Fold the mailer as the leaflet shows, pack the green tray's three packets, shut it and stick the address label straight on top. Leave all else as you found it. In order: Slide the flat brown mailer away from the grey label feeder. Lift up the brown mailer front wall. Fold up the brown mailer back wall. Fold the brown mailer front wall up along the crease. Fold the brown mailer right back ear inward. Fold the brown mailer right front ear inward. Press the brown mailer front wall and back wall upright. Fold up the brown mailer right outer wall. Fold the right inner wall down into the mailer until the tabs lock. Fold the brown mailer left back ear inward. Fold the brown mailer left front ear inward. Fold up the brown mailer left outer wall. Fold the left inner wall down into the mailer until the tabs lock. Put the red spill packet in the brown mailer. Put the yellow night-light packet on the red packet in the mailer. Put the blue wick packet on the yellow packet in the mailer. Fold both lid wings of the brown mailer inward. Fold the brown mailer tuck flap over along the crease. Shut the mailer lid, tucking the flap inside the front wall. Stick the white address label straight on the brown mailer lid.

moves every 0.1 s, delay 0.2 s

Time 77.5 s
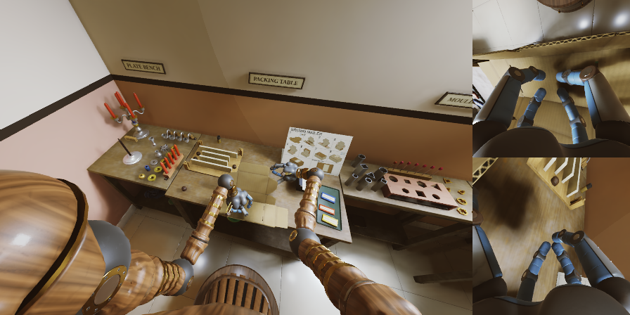C548 R560724409433556548551488585145t500350653i515500679m500515679r485500679e563667282 L511740350536593491414530459038t500528677i529500679m500471679r470502678e448682260

R493509499498494497500e499493512 Lr487498506
R501505516502493496500t500499499 Lt500528509
R504503525504493496500t500501501
R505503522503494496500t500504504 Lr487497505
R502501512t500504504 Lt500527509
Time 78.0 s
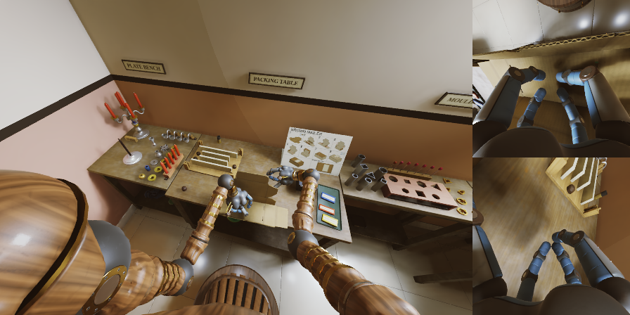C548 R557729408431561540541487590150t500345649i515500679m500515679r485500679e564663289 L511740350536593491414530459038t500528677i529500679m500471679r471501679e448682260

R500500503 Lr486497506
hold
Lr486496506
Rt500514512
Rt500527521
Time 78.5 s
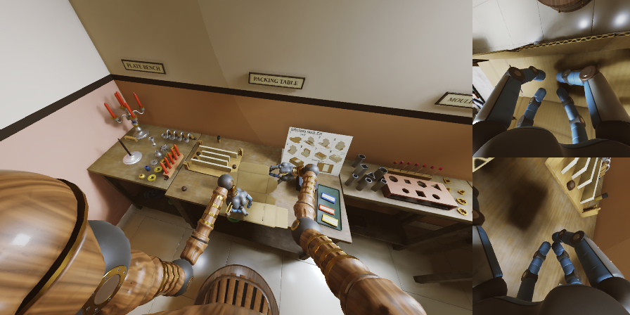C548 R558730412431562539537484592146t500349653i515500679m500515679r485500679e566660293 L511740350536593491414530459038t500527677i529500679m500471679r471501679e448682259

Rt500529520 Lr485496505
Rt500530516 Lt500527509
Rt500531513
Rt500532510
Rt500533506 Lr485496506
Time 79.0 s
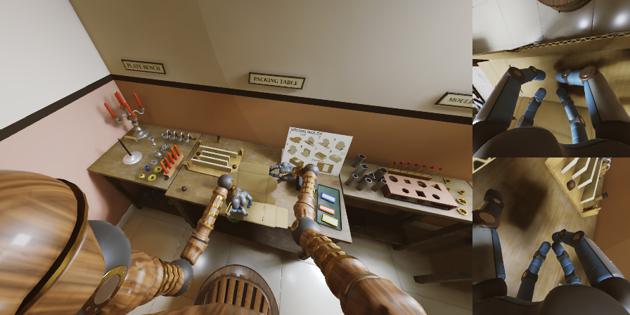C548 R558730412432562539537484591107t500388679i515500679m500515679r485500679e565660293 L511740350536593491414530459037t500527677i529500679m500471679r471500678e448682259

Rt500534503
Rt500533500 Lr484496506
Rt500529498
Rt500525497
Rt500522497
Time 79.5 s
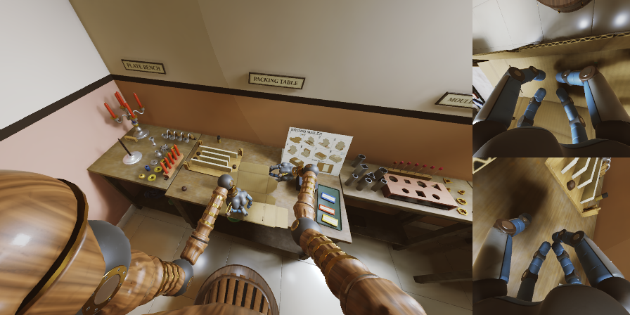C548 R558730412432562539537484591052t500444687i515500679m500515679r485500679e565660293 L511740350536593491414530459037t500527677i529500679m500471679r471500679e448682259

Rt500521496
Rt500521495
Rt500515495 Lr484497506
R500500500
hold
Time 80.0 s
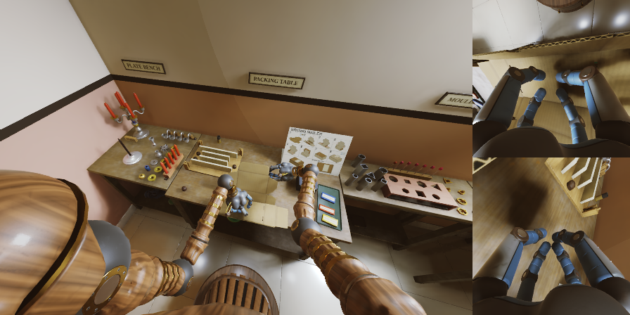C548 R558730412432562539537484591015t500480681i515500679m500515679r485500679e565660293 L511740350536593491414530459037t500527677i529500679m500471679r471499679e448682259

hold
R501500499501499499500 Lr483498506
R505500494505496495500
R508500488508493491500
R510500486509492489500
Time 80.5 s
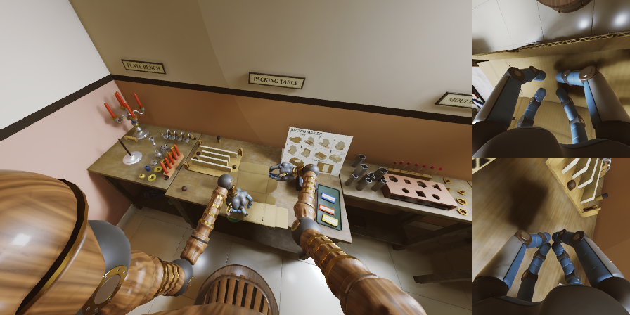C548 R559730411433563539534480592010t500485679i515500679m500515679r485500679e566661291 L511740350536593491414530459037t500527677i529500679m500471679r471500679e448682259

R510500486509491489500
R510501486510491489500
R511501486510491489500
R510501486509491488500
R510501486509491488500
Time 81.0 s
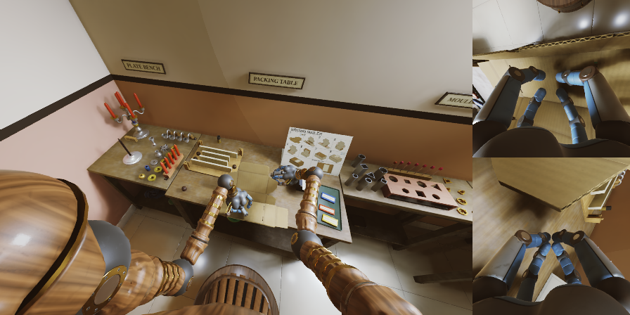C548 R565730404440569541512457590010t500485679i515500679m500515679r485500679e565668281 L511740350536593491414530459037t500527677i529500679m500471679r471500679e448682260

R510501486510491489500 Lr482498506
R510501486510491489500
R510501486509491489500 Lr482499506
R511501486509492489500
R510500486510492489500
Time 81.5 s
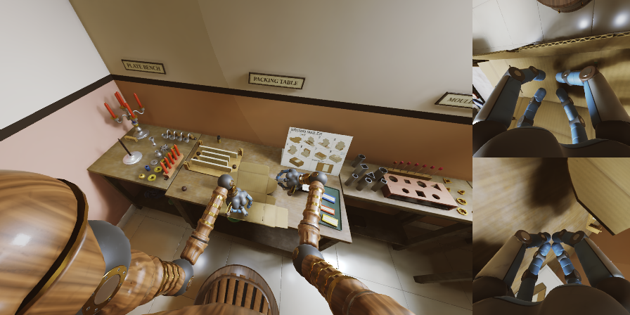C548 R572731396448573544486442580010t500485679i515500679m500515679r485500679e566673270 L511740350536593491414530459037t500527677i529500679m500471679r471500679e448682260

R509501485510491489500
R508503483509491490500
R505505481507492493500
R497507483503496501500
R488509485498500508500
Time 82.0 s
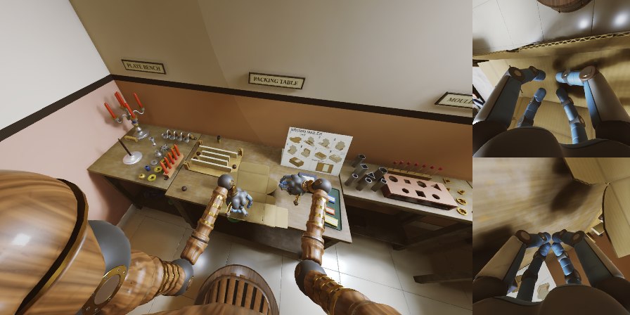C548 R577732388454574549462434565010t500485679i515500679m500515679r485500679e567678258 L511740350536593491414530459037t500527677i529500679m500471679r471500679e448682260

R483510488494503512500
R482509489493504514500 Lr481499506
R482508490493503514500
R482509490493503514500
R482509491493504514500
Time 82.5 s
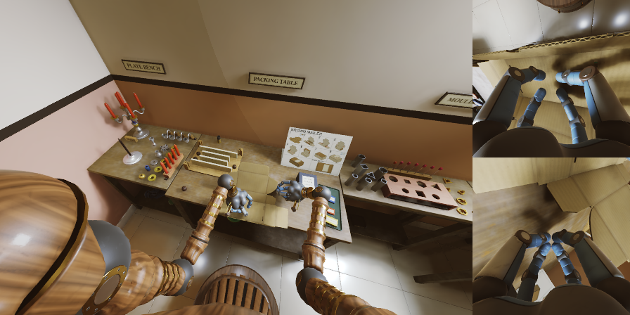C548 R569737380441567545480434572010t500485679i515500679m500515679r485500679e567678255 L511740351536593491414530459037t500527677i529500679m500471679r471500679e448682260

R483509491493503513500
R490505494496502508500
Lr481500507
Ri500499500
R499500500
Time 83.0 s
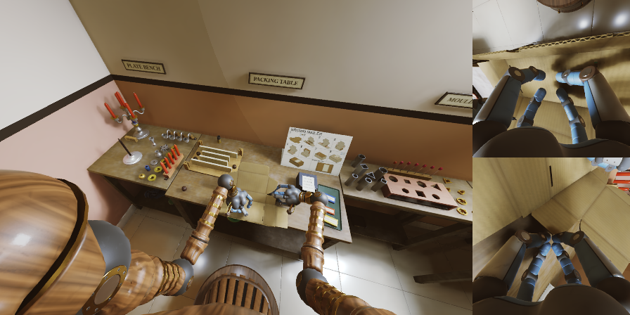C548 R562740377432560542495439579010t500485679i515501679m500515679r485500679e567679254 L511740351536593491413530459037t500527677i529500679m500471679r471500679e448682260

R499500499500498500500
R499500494500492500500
R500500488500486500500 Lr480500506
R501499483499483500500i500498500
R500499478499483500500
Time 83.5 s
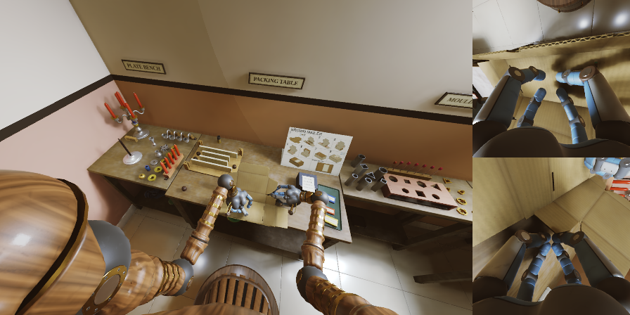C548 R562740374428560535486438578010t500485679i514501679m500515679r485500679e568678258 L511740351536593491414530459037t500527677i529500679m500471679r471500679e448682260

R497499472499489502500
R494500468i501498500
R491500471505502498500
R489499477511506494500
R489499482513507492500i502499501
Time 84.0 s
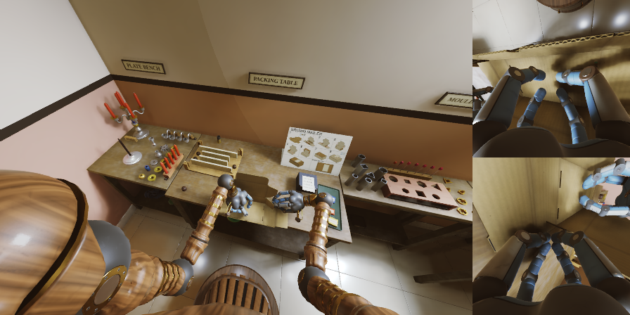C548 R561739359423559525475437574010t500485679i513500678m500515679r485500679e568679250 L511740350536593491413529459037t500527677i529500679m500471679r471500679e448682260

R489498486514508492500 Lt500527509
R486498488514508491500i503500501
R483499489512508490500
R480499492511509488500i503500502e506495448 Lr479500506
R477499495510508487500i502501502 Lt500526509
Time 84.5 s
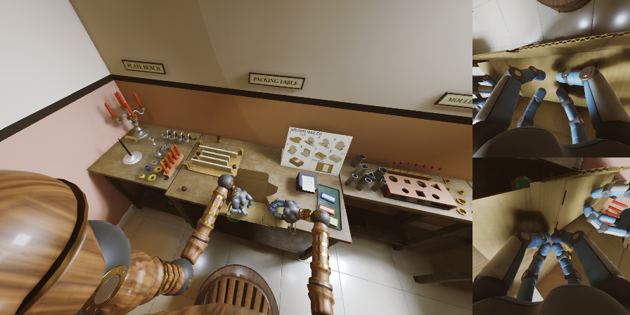C548 R555739351439562549472425561010t500485679i515499678m500515679r485500679e568682219 L511740351536593491413530460037t500527677i529500679m500471679r471500679e448682260

R473495501507507486500
R471492508504507485500
R471492515501506484500
R473494519499506485500i500501500
R478498522498505487500i499500499
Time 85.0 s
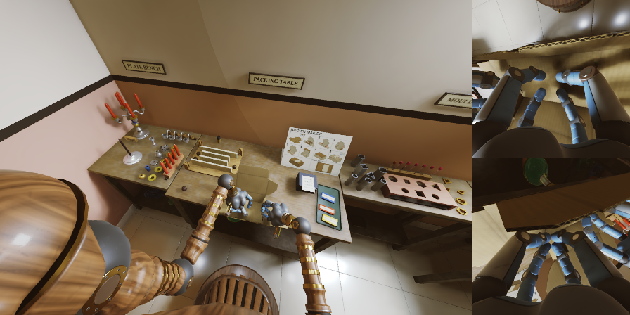C548 R542737353464570562459429557009t500485679i516500680m500514678r485500679e569680207 L511741351536593491413530460037t500527677i529500679m500471679r470500679e448682261

R485501519497503490500i499500499
R501500500500500500500m501502501 Lr480501507
R517498480503497510500
R527502475503495515500
R530506481502495516500
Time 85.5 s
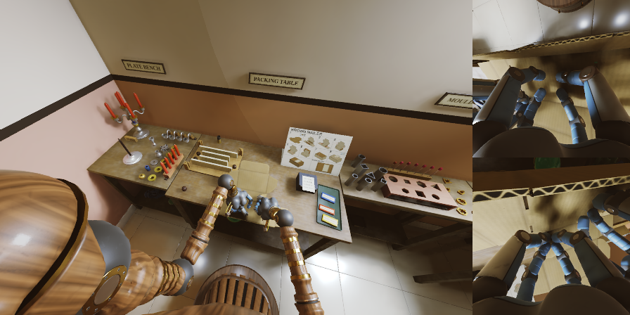C548 R540736355471573562456432559010t500485679i515500679m500515679r485500679e568681208 L511741350536593491414530460037t500527677i529500679m500471679r470500679e449682260

R532503486499495515500
R533498486496495511500m499500500
R532492483494496505500 Lr480501506
R531489477493497501500
R528490471493499498500
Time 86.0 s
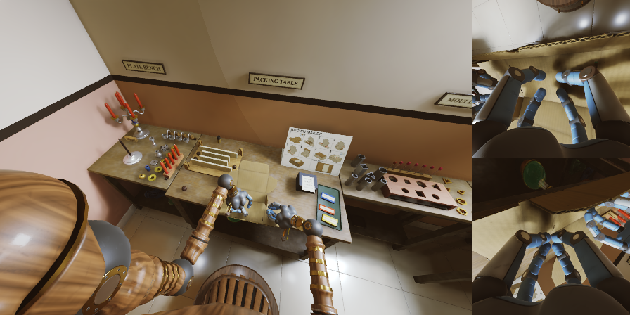C548 R556736346451567556467426559010t500485679i515500679m500515679r485500679e570680205 L511741351536593491413530460037t500527677i529500679m500471679r470500679e448682260

R523493467494500495500
R512498464495500495500 Lr480502507
R502503462497500496500
R492507462499501496500
R486508463500501497500
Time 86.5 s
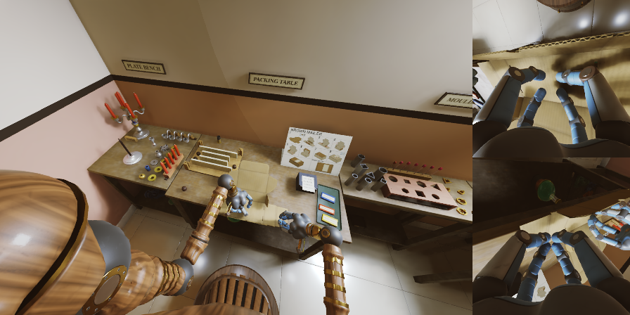C548 R566733327455575549462434565010t500485679i515500679m500515679r485500679e571676193 L511740351536593491413530460037t500527677i529500679m500471679r470500679e448682260

R485508464500501497500 Lr480502506
R486508467501501497500
R491505480
Lt500525509
R499501501 L498515498
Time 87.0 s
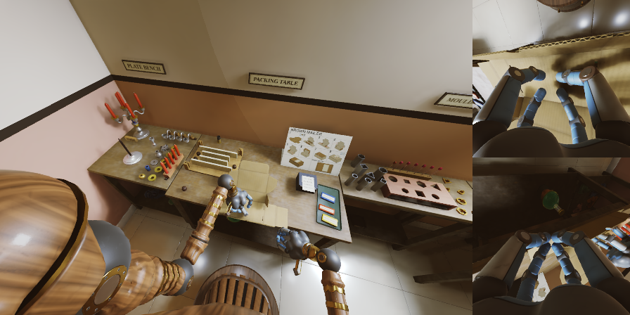C548 R561737310460576551459436565010t500485679i515500679m500515679r485500679e571668173 L511740351536593492413530460037t500527677i529500679m500471679r470500679e448682261

hold
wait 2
R500500501
R500501501
hold
hold
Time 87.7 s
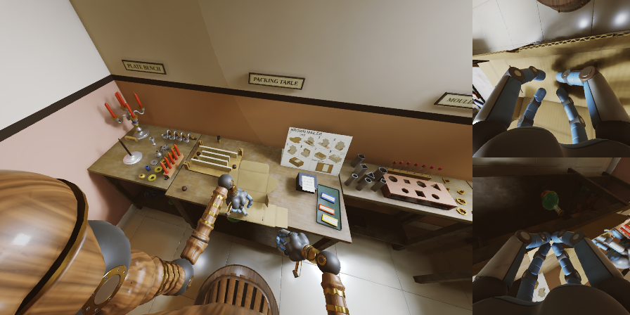C548 R561737310460576551460435565010t500485679i515500679m500515679r485500679e571668173 L511740351536593491413530460037t500527677i529500679m500471679r470500679e448682261

Lt500525508
hold
R493501505
R481503511
R474504517498500500500 Lr481502506
R477503521497499501500
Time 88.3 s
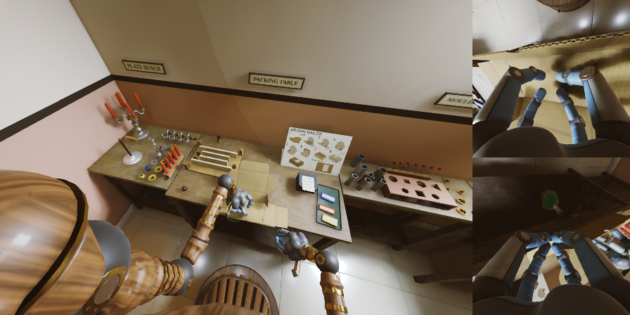C548 R557738312460576551460435565010t500485679i515500679m500515679r485500679e570669175 L511740351536593492413530460037t500527677i529500679m500471679r470500679e448682261

R487501526494498502500
R500499531490497503500
R505496535487496503500
R503494537485496501500
R496491535484496498500
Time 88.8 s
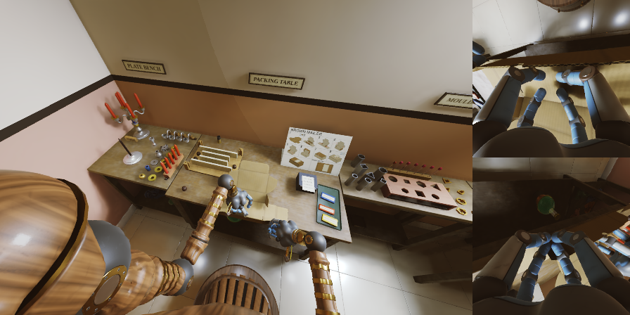C548 R552739325455581538459443572009t500485679i515500679m501514678r485500679e570678196 L511740351536593492413530460037t500527677i529500679m500471679r470500679e448682261

R486490532484497494500 Lt500524508
R479489524485498490500m500502501
R475489514487499487500
R471489505490499486500
R468491500491500486500i504505502
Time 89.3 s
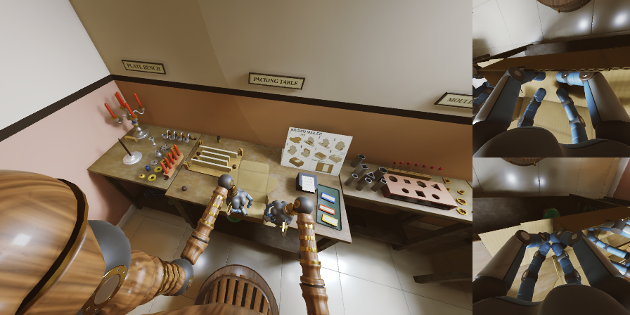C548 R545734338465593513450470581011t500484679i512496678m500515679r485500679e566682226 L510740351535593491413529460038t500528677i529500679m500471679r470500679e448682260

R471495495493500487500i503503501m500499500
R475499491496500489500i503503501
R483495492498500492500 Lt500523508
R494485497i502501501
R501479499503500499500i502499501
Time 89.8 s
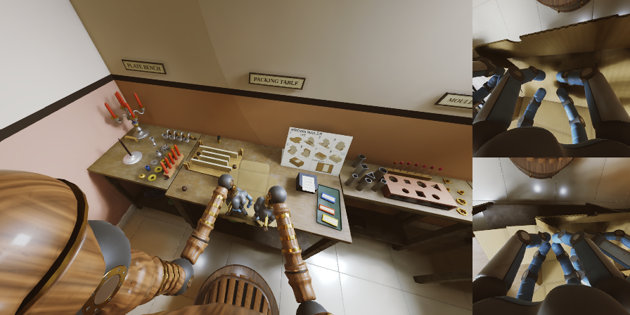C548 R532731335486599503446490583010t500485679i515502679m500514679r485500679e563682233 L511740351536593491413530460038t500528677i529500679m500471679r470500679e449682260

R502479497508500499500
R501481493512500498500
R501482493513500497500i499499500
R501487494510500497500 Lt500522508r481502505
R500494497505500499500
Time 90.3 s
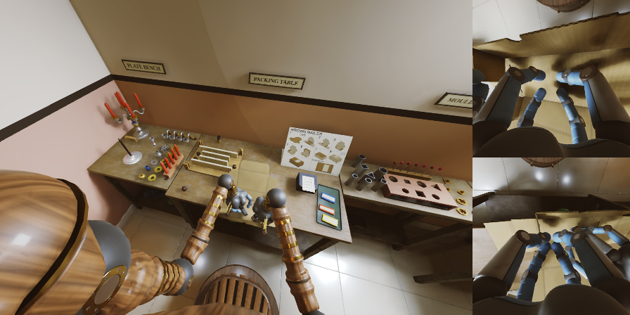C548 R533720333490598519445479581010t500485679i516501680m500514679r485500679e565682224 L511740351536593491413530460038t500528677i529500679m500471679r470500679e449682260

hold
hold
R500500501 Lr482502506
hold
R507496500504500502500 L498509497r483502506
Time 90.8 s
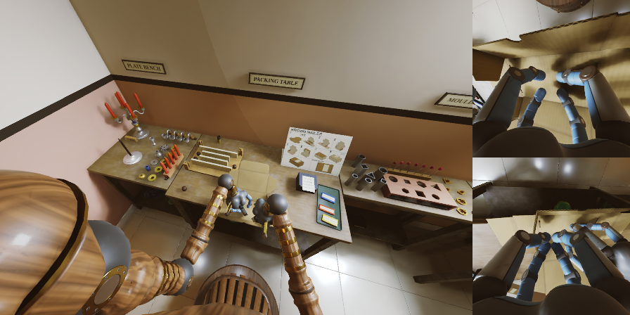C548 R533718333490597523445476580010t500485679i515500679m500514679r485500679e566682221 L511741351536593491413529460038t500527677i529500679m500471679r469500679e449682260

R519491500509500506500 L497500498499498499500
R525488499513501508500 L497490501499493499500t500521508
R525488499516502506500 L500482504499487498500r489502503
R522491500517502502500m500501500 L494480506496485495500t500507502r505500498
R520495502517502499500e513490462 L481483507493487492500t500488496r514499496
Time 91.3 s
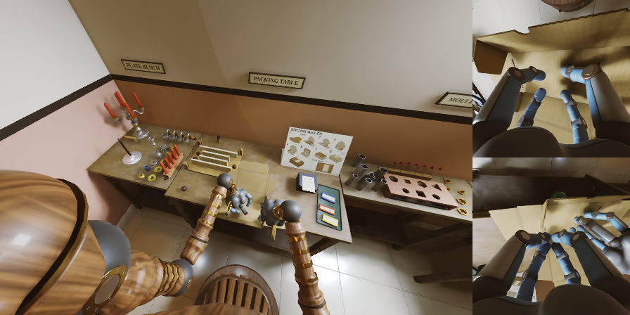C548 R542713333482590540449457575010t500485679i515500679m500514679r485500679e570680206 L510736351537593494418530451057t500547685i529500679m500471679r454502684e448682258

R517498503517502497500e513490465 L471488508491489489500t500483495r514498496
R515500504517503496500 L468491507489490488500t500486495r510499497
R514501504517503495500 L468492507488490489500t500493497
R514501503516503495500 L469492507488491490500
R510501501512503496500 L472494506488491491500
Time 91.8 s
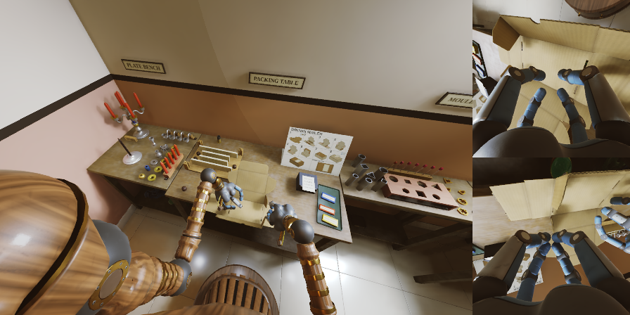C548 R552711337488574566449438560010t500485679i515500679m500515679r485500679e576675189 L497728355556582489438532429041t500531679i529500679m500470679r469500679e446682260

R504501500 L475495506487491493500
R500501499502500499500 L478497506485492494500
L480499507484492495500
L483499506485492497500
L485499505485492498500
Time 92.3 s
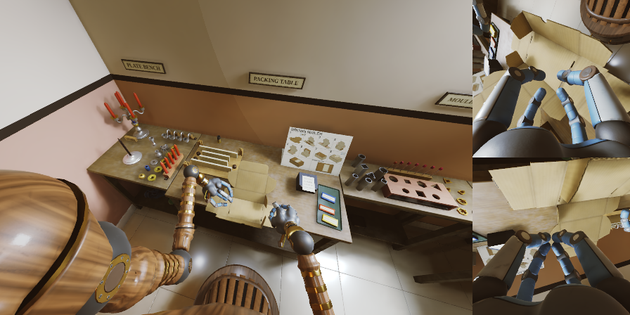C548 R555711338492567574448434555010t500485679i515500679m500515679r485500679e577673183 L484725358569569479455519413040t500530679i529500679m500470679r470500679e445681269

R500500499 L487499504487494498500e494496517
L491499503491496498500e490497512
L493500502493497499500e489498508
L494499502495497499500e490499506
L494499501495497499500e491498505
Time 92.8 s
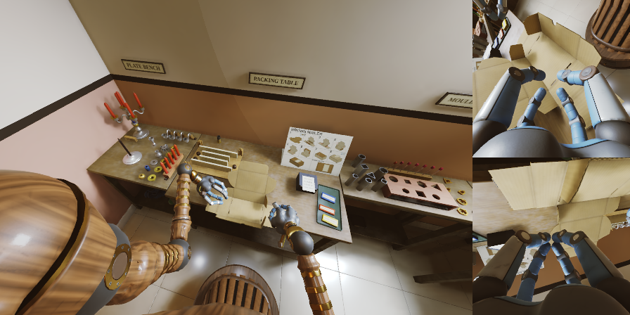C548 R555711338492567574448434555010t500485679i515500679m500515679r485500679e577673183 L478725360575561473466501406040t500530679i529500679m500470679r470500679e442679277

L494500501494497499500e491498506
L492500503491496499500e487497509
L488499504488494498500e483496512
L485499504486493497500e481494513
L485500505485492497500e481494513
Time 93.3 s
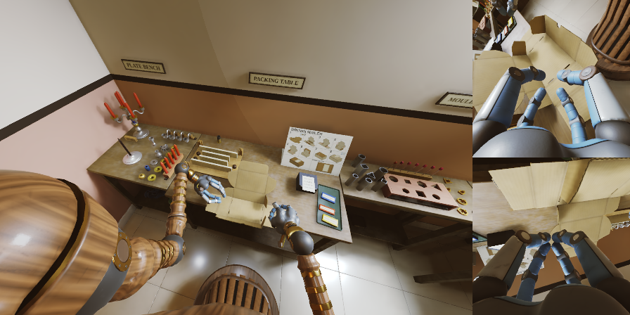C548 R555711338492567574448434555010t500485679i515500679m500515679r485500679e577673183 L474724362579554470473487405040t500530679i529500679m500470679r470500679e435678281

L489500503489494498500e486495510
L495499501
hold
L501499499500500501500
hold
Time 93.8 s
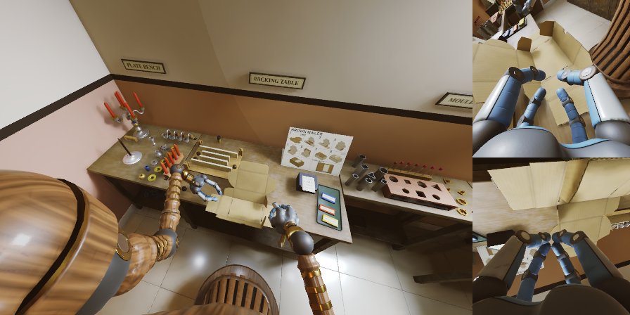C548 R555712338492567574448434555010t500485679i515500679m500515679r485500679e577673183 L469725364583546469480473406040t500530679i529500679m500470679r470500679e429676284

L500499499500500500500
hold
hold
R501499498 L501499499
R501499497
hold
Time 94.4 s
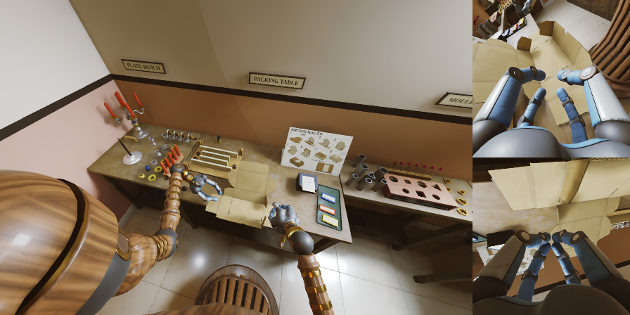C548 R555712338492567574448434555010t500485679i515500679m500515679r485500679e577673183 L469724364583547469480472406040t500530679i529500679m500470679r470500679e429676284

R500499499
hold
Lt500514500i505500500m500493499r507500500
Lt500518502m500490501
Lt500527505m500483505r508500500
Lt500527504i502500500m500483505
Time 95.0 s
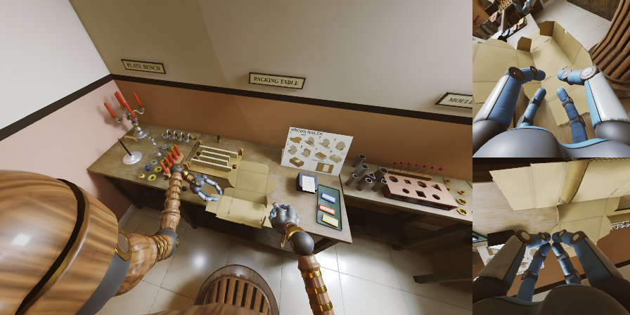C548 R555711337492567574448434555010t500485679i515500679m500515679r485500679e577672182 L469724364583547469480472406051t500538679i532500679m500467678r473500680e429676284

Lt500528502m500483504
Lt500528499m500482503
Lt500528497m500482502
Lt500528495m500482501r501500500
Lt500527492m500482500
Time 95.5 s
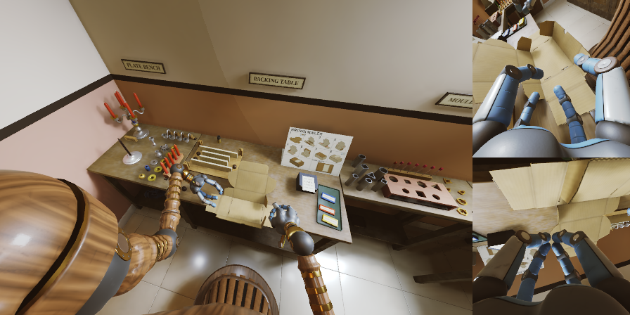C548 R555711337492567574448434555010t500485679i515500679m500515679r485500679e577672182 L469724364583547469480472406123t500583683i535500679m500440685r479500679e429676284

Lt500527490m500482499
Lt500522491m500482498
Lt500515493m500482497
Lt500512494m500482496
Lt500510494m500482495
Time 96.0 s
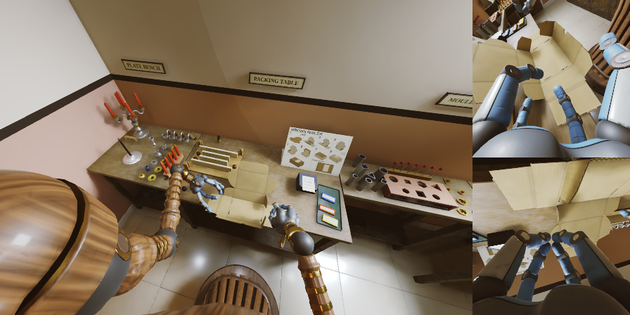C548 R555711337492567574448434555010t500485679i515500679m500515679r485500679e577672182 L469724364583547469480472406194t500625670i535500679m500412685r480500679e429676284

L501501499t500509495m500482494
L501503500t500507495m500482493
L501504500m500484493
L501504500m500486493
L502504500m500488493
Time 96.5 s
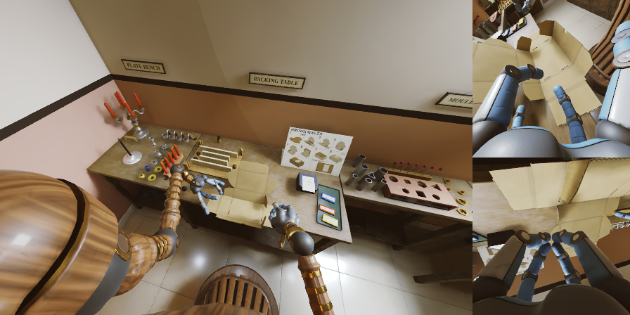C548 R555711337492567574448434555010t500485679i515500679m500515679r485500679e577672182 L469725364583547469480472406196t500640662i535500679m500384676r480500679e429676285

L502504500m500490493
L501503500m500490493
L501503500m500490493
L501504500m500492494
L504505500
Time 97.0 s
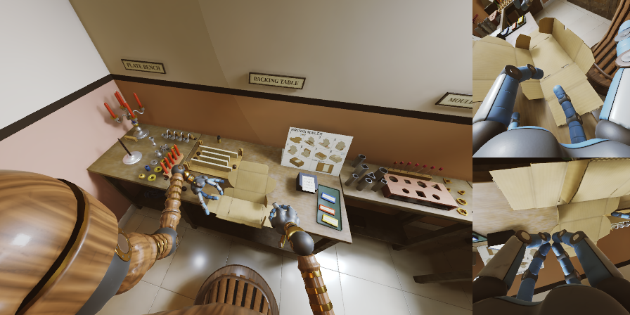C548 R555711337492567574448434555010t500485679i515500679m500515679r485500679e577672182 L470728364583547469480472406196t500641661i535500679m500366666r480500679e429676286

L513505497
L523505494
L527504492t500500501
L527503493501500500500
L527503493t500499501
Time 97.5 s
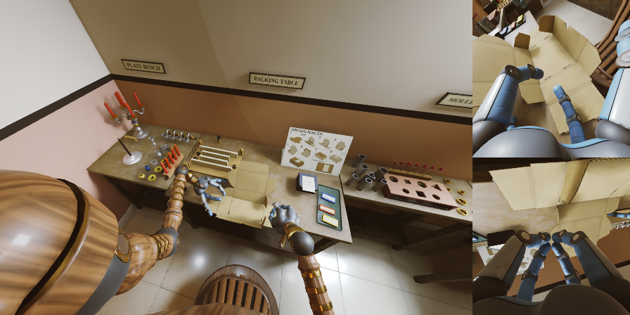C548 R555711337492567574448434555010t500485679i515500679m500515679r485500679e577672182 L477731363583547468480472406196t500641661i535500679m500360661r480500679e432677284

L528503492501500499500
L527503492t500499500
L524502493501500500500
L514501496
hold
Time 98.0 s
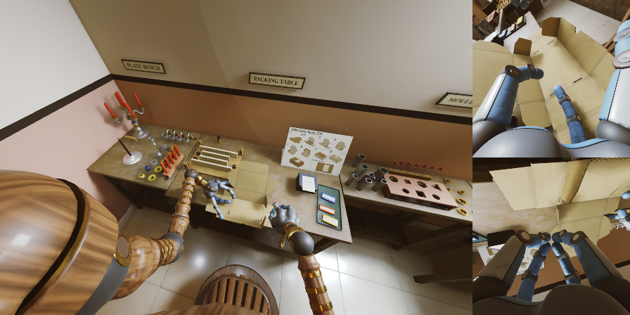C548 R555711337492567574448434555010t500485679i515500679m500515679r485500679e577672182 L492733360583547469479473406196t500640662i535500679m500360661r480500679e437678280

L500499499t500501500
hold
Lt500508493m500501500
Lm500514510
Lt500505495m500516510
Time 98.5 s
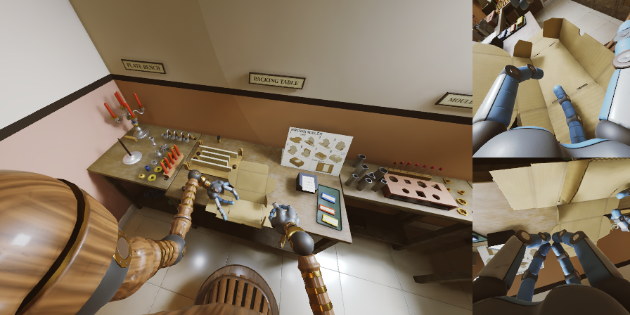C548 R555711337492567574448434555010t500485679i515500679m500515679r485500679e577672182 L494733360583547469480474406196t500641661i535500679m500360661r480500679e437678280

Lm500516510
Lm500517509
Lm500517508
Lm500514506
Lm500509503
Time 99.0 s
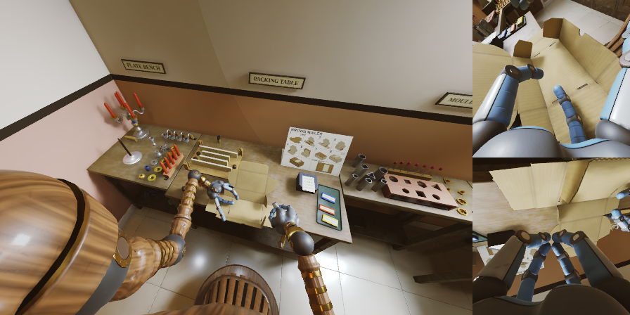C548 R555711337492567574448434555010t500485679i515500679m500515679r485500679e577672182 L494733360583547469480474406196t500648655i535500679m500383675r480500679e437678280

Lm500506501
Lm500505501
Lt500501500m500503500
hold
Lt500499501
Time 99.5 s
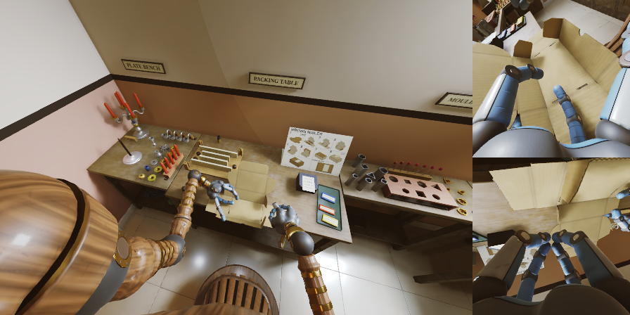C548 R555711337492567574448434555010t500485679i515500679m500515679r485500679e577672182 L494733360583547469480474406196t500649655i535500679m500397679r480500679e437678280

L499499498502500499500t500497502
L497500492507500498500t500499501
L496500487511500497500t500501499
L497501487512500496500
L498501491513500495500
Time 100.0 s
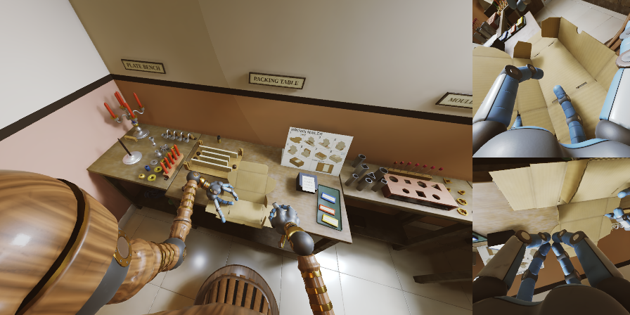C548 R555711337492567574448434555010t500485679i515500679m500515679r485500679e577672182 L493734357584548474479483404196t500648656i535500679m500398679r480500679e439680273

L498502495513499495500
L499502497511500495500
L500501498506500497500
hold
hold
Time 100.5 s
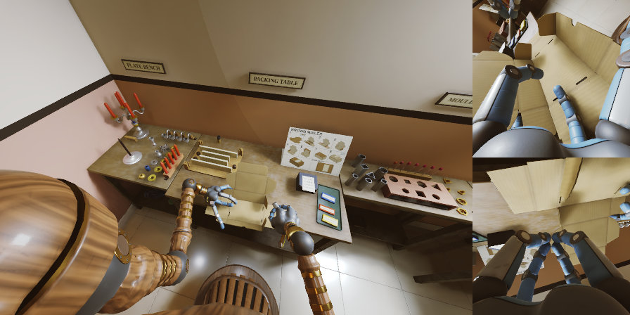C548 R555711337492567574448434555010t500485679i515500679m500515679r485500679e577673183 L493735355588545483479505402196t500648655i535500679m500398679r480500679e443681265

L500501499501500500500
L501503498502500500500m501501500
L501502498502500500500
Lr499500500
Lr497500500
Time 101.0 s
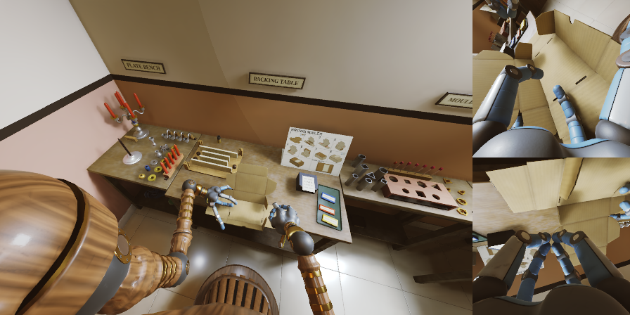C548 R555711337492567574448434555010t500485679i515500679m500515679r485500679e577673183 L493735355588546485479507402196t500648655i535500679m500399679r481500679e444681265

Lm501498499r496500500
Lt500492506m501506500r494500500
Lt500472520m501518504r493500502
Lt500471519r491500503
Lt500470517r490502505
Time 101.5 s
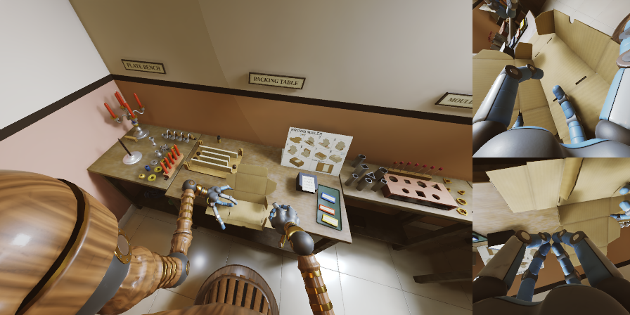C548 R555711337492567574448434554010t500485679i515500679m500515679r485500679e577673183 L493735355587546484479506402196t500640662i535500679m500406680r482499677e444681265

Lt500469514m500507501r490504505
Lt500468511m500507500r493505504
Lt500467508m501508500r496505503
L501501498t500466504r500504500
Lt500471501m501507500r504500498
